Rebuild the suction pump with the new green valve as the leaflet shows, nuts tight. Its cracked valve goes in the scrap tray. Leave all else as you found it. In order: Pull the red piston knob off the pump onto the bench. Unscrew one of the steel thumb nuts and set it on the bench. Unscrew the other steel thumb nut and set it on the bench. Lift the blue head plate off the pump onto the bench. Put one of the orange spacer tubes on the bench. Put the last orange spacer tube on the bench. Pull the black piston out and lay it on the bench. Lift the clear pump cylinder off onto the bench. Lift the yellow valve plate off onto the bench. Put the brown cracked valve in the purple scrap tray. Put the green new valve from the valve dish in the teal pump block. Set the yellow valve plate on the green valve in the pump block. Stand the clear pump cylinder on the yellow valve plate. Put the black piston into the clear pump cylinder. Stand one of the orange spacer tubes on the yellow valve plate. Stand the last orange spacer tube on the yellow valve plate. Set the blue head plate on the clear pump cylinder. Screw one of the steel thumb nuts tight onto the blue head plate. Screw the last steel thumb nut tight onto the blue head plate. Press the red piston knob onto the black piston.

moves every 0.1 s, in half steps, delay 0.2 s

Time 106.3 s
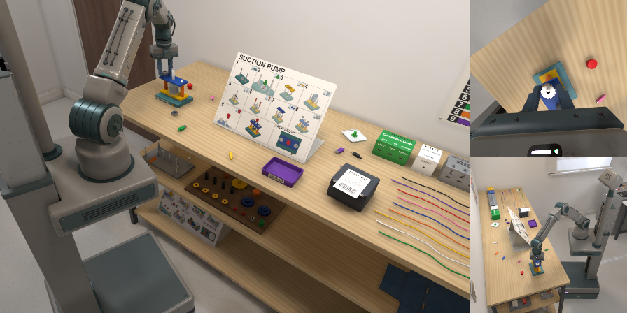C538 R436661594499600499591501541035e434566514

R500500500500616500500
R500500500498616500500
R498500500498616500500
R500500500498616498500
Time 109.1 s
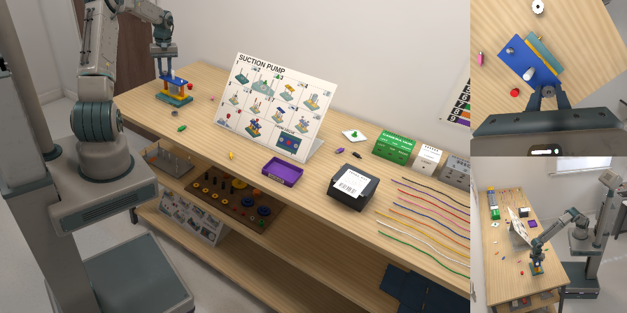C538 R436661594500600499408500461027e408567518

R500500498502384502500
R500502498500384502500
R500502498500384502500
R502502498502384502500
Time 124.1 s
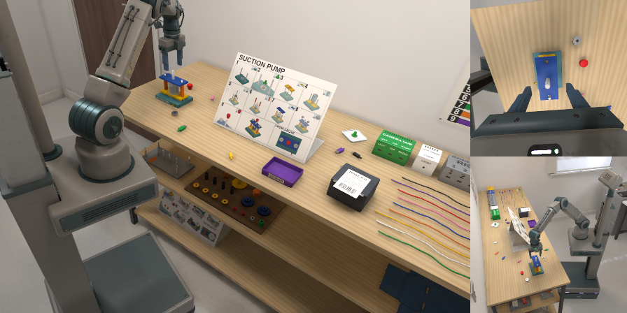C538 R446650587500600499559501581070e443561505

hold
R500530500
R500560498
R500566500
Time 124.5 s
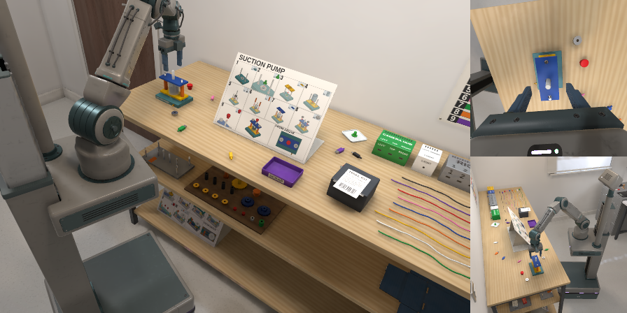C538 R446651587500600499560501580070e443561505

R500550500
R500530498
R500514498
hold
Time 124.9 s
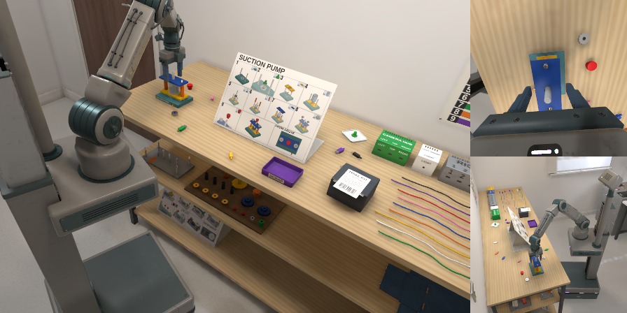C538 R446663587500600499560501580070e444564509

hold
R500500500500500500460
R500500500500500500460
R500500500500500500460
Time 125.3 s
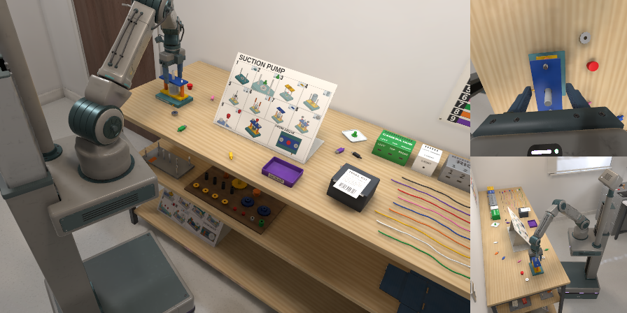C538 R446664587500600499560501580070e444565509

R500500500500500500490
R500500500500500500490
R500500500500500500490
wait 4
R500480500
R500458500
R500442498
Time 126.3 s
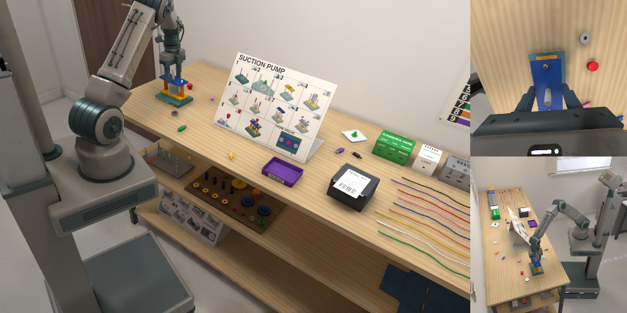C538 R446664587500600499560501580053e444565509

R500432498
R502410498
R508400491
R529438465
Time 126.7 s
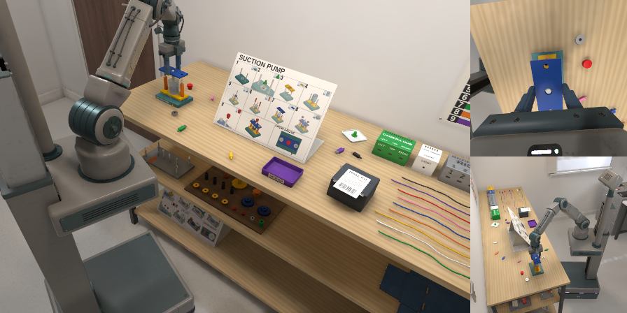C538 R446653587500600499560501580053e443561506

R554494439
R567538425
R567560423
R565568425
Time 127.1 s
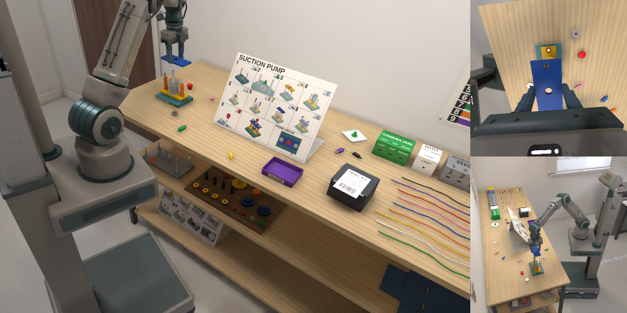C538 R452641580500600499560501580053e443555497

R563572426
R555584435
R544596451
R525608474
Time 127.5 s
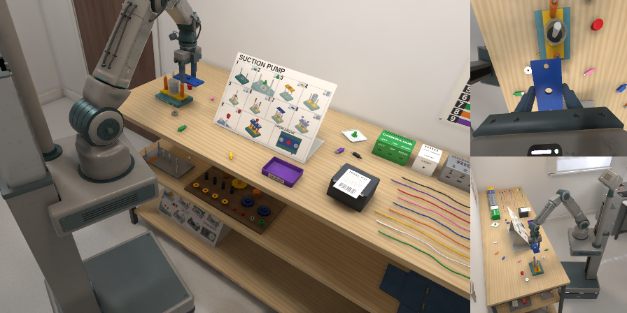C538 R466655564499600499560501580053e449552490

R510612490
R500596498
R498570500
R500540500
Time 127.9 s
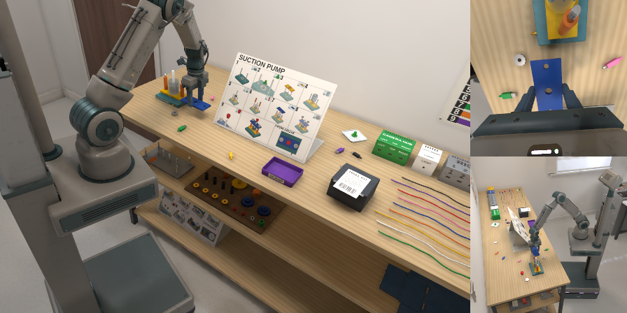C538 R472678557499600499560502580053e457559494

R500520500
R500506500
hold
hold
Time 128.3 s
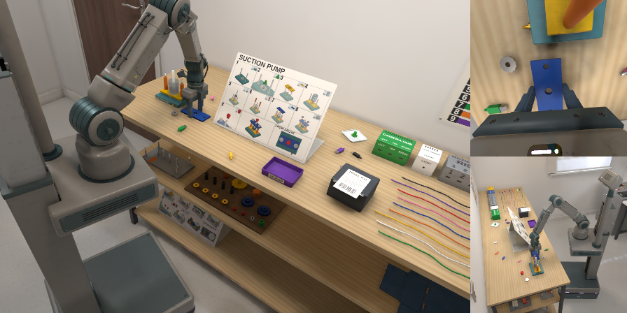C538 R472688557500600499560501580053e459564499

R500500500500500500500
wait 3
R500500500500500500512
hold
hold
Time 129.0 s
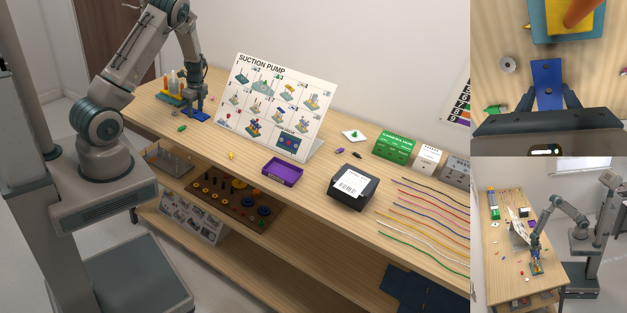C538 R472688557500600499560500580053e459564499

hold
hold
hold
R500466502
R495430505498498502500
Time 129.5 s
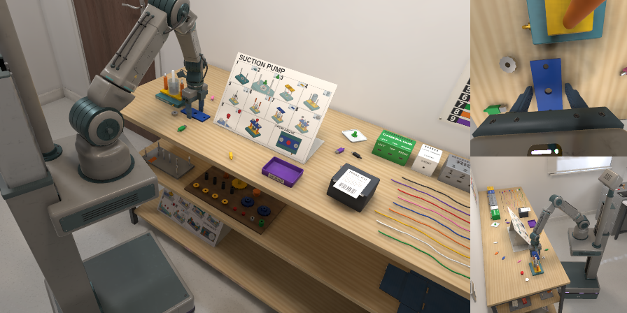C538 R472688557500600499560500580065e459564499

R486404518
R475396534500500500468
R464400552
R453408565
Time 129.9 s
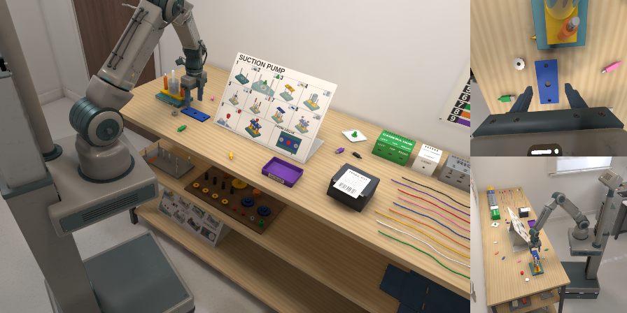C538 R470672560500600499559501581065e456559495

R450418572
R450428570
R464456552
R478486532
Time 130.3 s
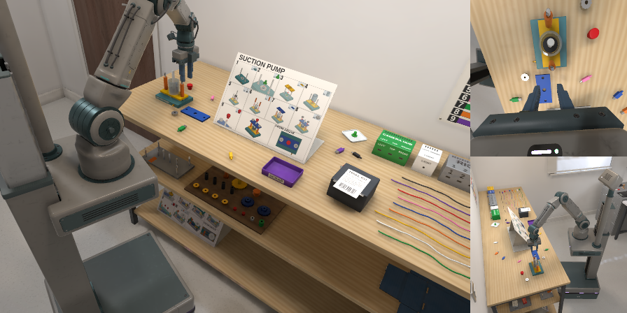C538 R460653574500600499559501581033e448555495

R491504517
R497506506
hold
hold
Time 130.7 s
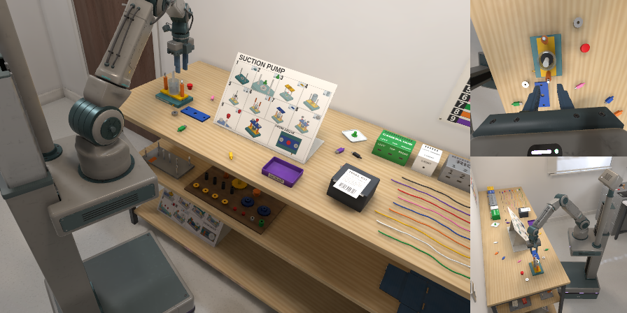C538 R456650580500600499559501581033e446557500

hold
R500528498
R500556498
R502576500
R500578502
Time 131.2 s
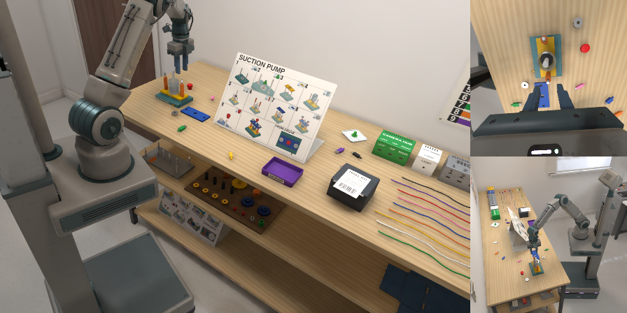C538 R456652580500600499559501581033e446558500

R500562500
R500540500
R500522498
R500510498
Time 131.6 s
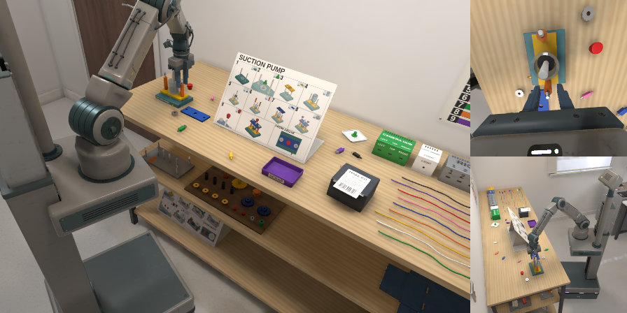C538 R456667580500600499559501581033e449564505

hold
R500500500
R500500500500500500467
hold
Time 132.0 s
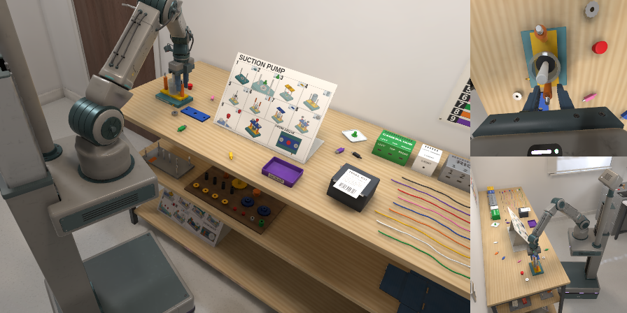C538 R456670580500600499559501581033e449565506

hold
hold
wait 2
R500464500
R500426500
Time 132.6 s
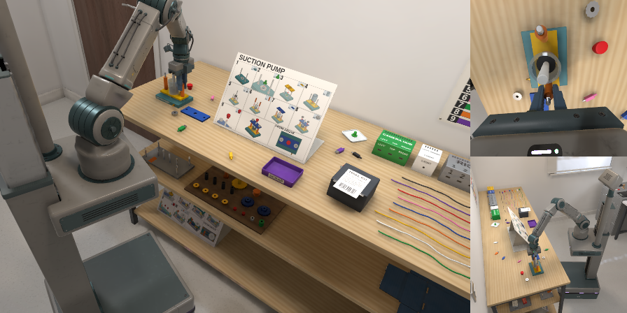C538 R456671580500600499559501581016e449565506

R500400500
R502396500
R510390500498494502500
R527396497500488502500
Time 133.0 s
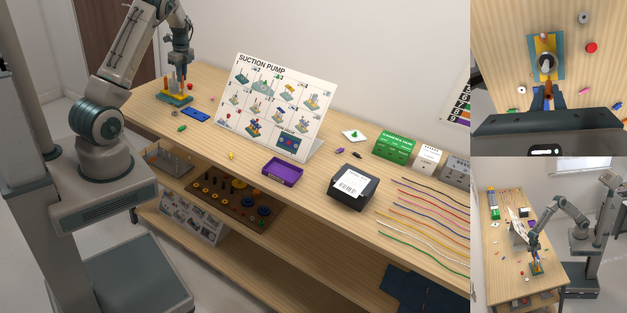C538 R456657580500600499559501581016e447560502

R562452495500486500500
R591522495500486500500
R582582497500486500500
R549612497500488500500
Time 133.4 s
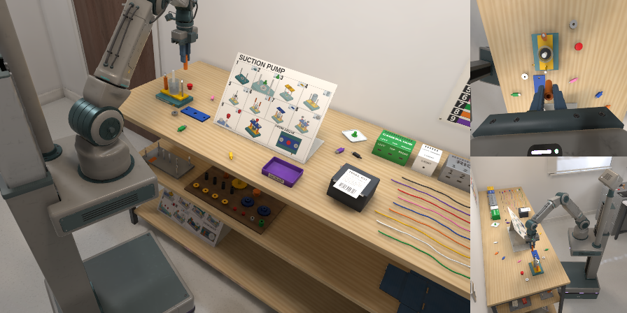C538 R462638579500600499553501585016e448556497

R519626497500490500500
R506628499500492500500
R500610500
R498584500
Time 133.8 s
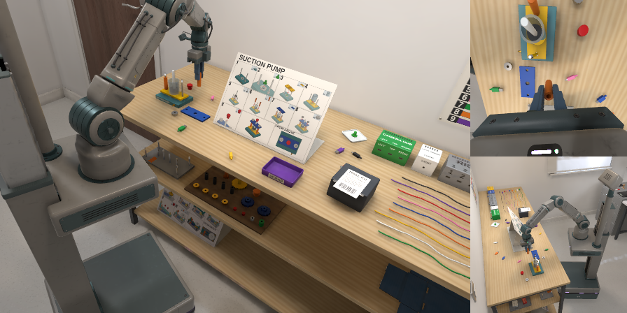C538 R474660579499600498546502589016e457565502

R498550500
R500526500
hold
hold
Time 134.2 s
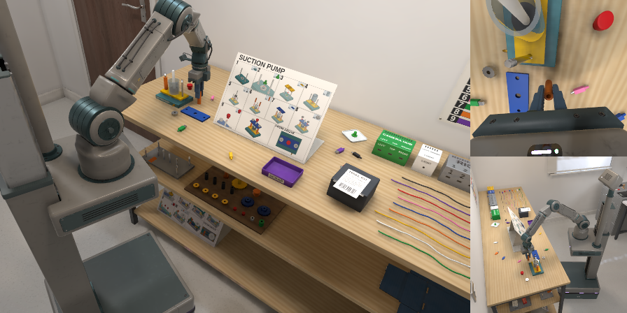C538 R474679579499600498544502590016e460573507

R500502500500500500512
hold
hold
hold
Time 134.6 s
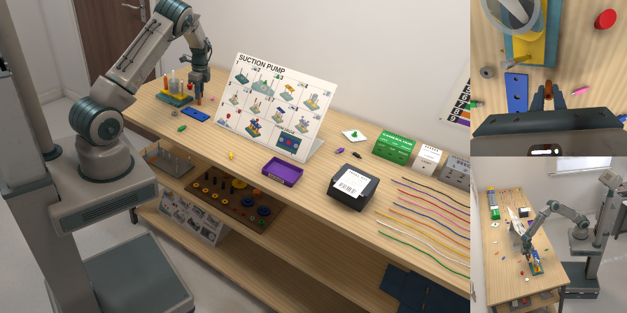C538 R474680579499600499544502590025e460573507

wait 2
R500470500
R498436500
R496404499500502500500
R487390504500504500500
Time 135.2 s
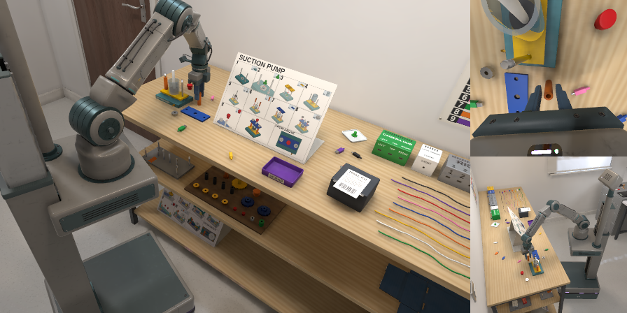C538 R474678579499600498544502590028e460572507

R456402518500508500500
R421428532500512500505
R397454542500512500500
R390470544498510500500
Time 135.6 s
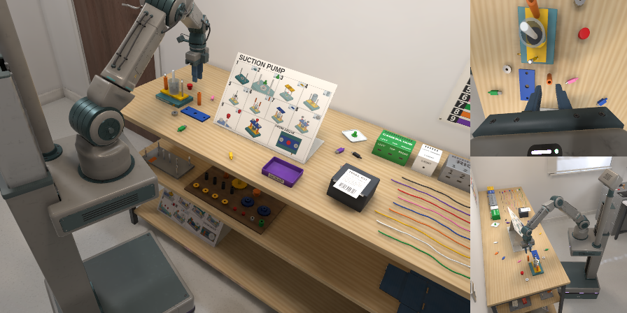C538 R470657580499600499547501588028e454563502

R390478544498510500500
R394482543500510500500
R421496530500508500500
R454510516500506500500
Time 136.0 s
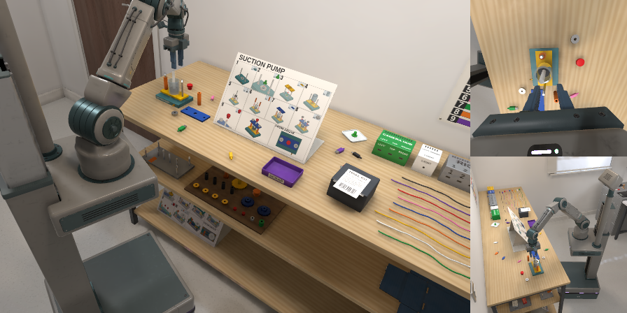C538 R447649590500600498554501584033e443562507

R482516507
R495510503
hold
hold
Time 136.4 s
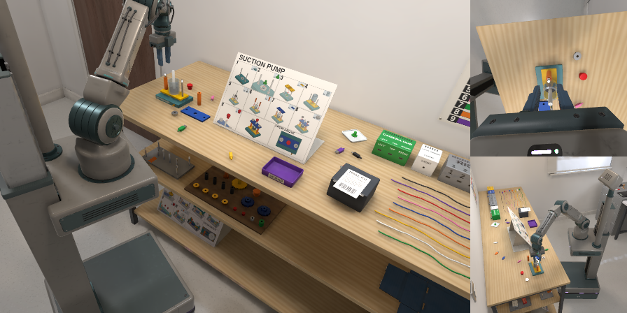C538 R436649594500600498558501581033e438564511

hold
hold
R500528500
R500556500
R502576500500502500500
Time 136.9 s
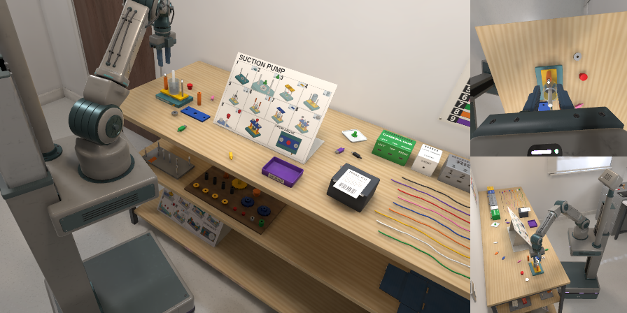C538 R436650595500600498558501581033e438564512

R502576500
R502562498
R502540500
R500522500
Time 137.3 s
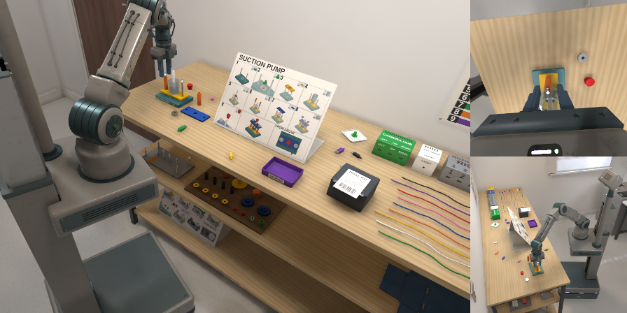C538 R436664595500600498559501581033e439569515

R500510498
hold
hold
R500500500500500500467
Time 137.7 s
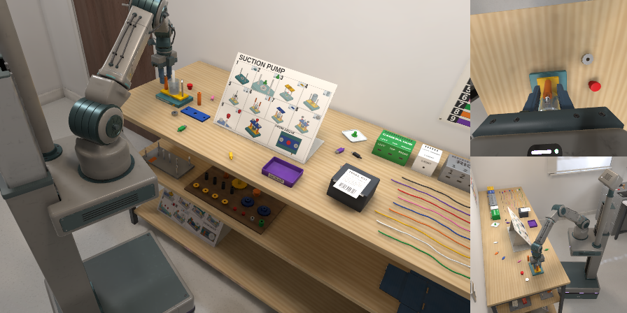C538 R436671595500600499559501581033e439571517

hold
hold
hold
hold
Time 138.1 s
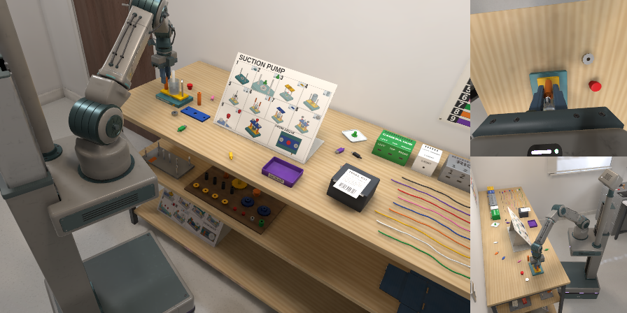C538 R436671594500600499559501581016e439571517

hold
R500464500
R500426500
R500400500
R500396500
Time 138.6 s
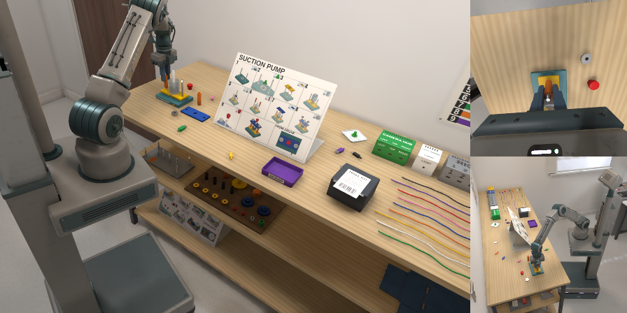C538 R436666595500600499559501581016e439570516

R492388499
R479396494
R447462488
R424538484
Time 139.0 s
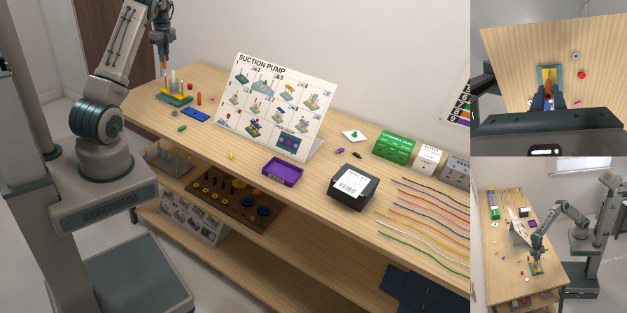C538 R435642594500600499559501581016e437563510

R423590486
R439608487
R461618491
R479618494
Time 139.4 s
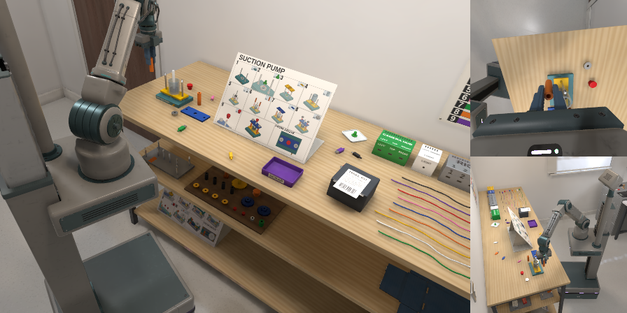C538 R420652591500600498559501581016e432561510

R492602499
R498580500
R500548500
R500522498
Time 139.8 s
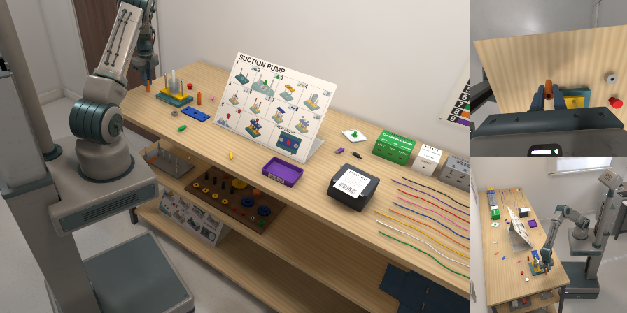C538 R416675591500600498559501581016e431569517

R500506498
hold
hold
R500500500
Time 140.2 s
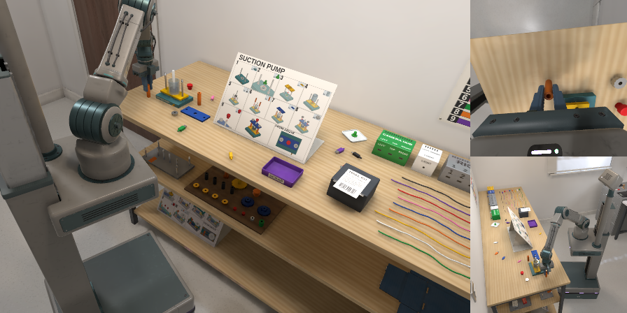C538 R416680590500600499559501581016e431571520

hold
hold
hold
R500500500500500500512
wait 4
